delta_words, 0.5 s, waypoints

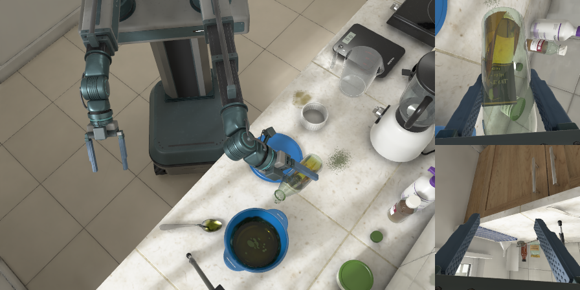R -381 1042 452, 4 71 -70, 100 1 6, 80. L 189 1023 390, 76 63 -17, 64 -77 -2, 58. Camera 1165, -5 90 44, 100 6 0

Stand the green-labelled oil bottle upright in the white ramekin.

R right 0 L right 13 away 110 tipnear 21 ccw 25 tipleft 3 close 5
